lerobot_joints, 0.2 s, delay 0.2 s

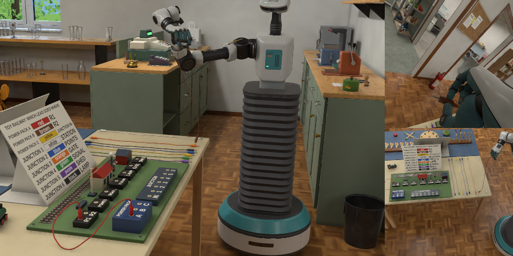R joints 64 60 88 103 -100 -25, 491 -406 1211, 24 32 -92, 57 72 40, 1, tips 18 35 106, 20 55 108, 7 46 63, -10 43 56, -22 41 51. Torso joints 293. Base. Camera 2615 45 1416, -95 -18 -26, -20 98 2
{"j1.pos": 64.2, "j2.pos": 59.8, "j3.pos": 88.0, "j4.pos": 103.4, "j5.pos": -99.5, "j6.pos": -25.5, "grip.pos": 1, "thumb_x.pos": 18.2, "thumb_y.pos": 34.7, "thumb_z.pos": 106.2, "index_x.pos": 19.6, "index_y.pos": 55.4, "index_z.pos": 108.0, "middle_x.pos": 6.6, "middle_y.pos": 45.6, "middle_z.pos": 62.6, "ring_x.pos": -9.8, "ring_y.pos": 43.4, "ring_z.pos": 55.8, "little_x.pos": -21.9, "little_y.pos": 41.5, "little_z.pos": 51.0, "t1.pos": 293.4, "forward.pos": 0.0, "left.pos": 0.0, "turn_left.pos": 0.0}

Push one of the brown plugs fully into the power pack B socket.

{"j1.pos": 67.7, "j2.pos": 58.3, "j3.pos": 91.4, "j4.pos": 103.1, "j5.pos": -101.2, "j6.pos": -19.5, "grip.pos": 1, "thumb_x.pos": 18.9, "thumb_y.pos": 42.1, "thumb_z.pos": 102.3, "index_x.pos": 20.6, "index_y.pos": 47.4, "index_z.pos": 103.0, "middle_x.pos": 6.6, "middle_y.pos": 45.6, "middle_z.pos": 62.7, "ring_x.pos": -9.9, "ring_y.pos": 43.6, "ring_z.pos": 55.6, "little_x.pos": -21.5, "little_y.pos": 41.1, "little_z.pos": 51.7, "t1.pos": 293.4, "forward.pos": -0.1, "left.pos": -0.1, "turn_left.pos": 0.0}
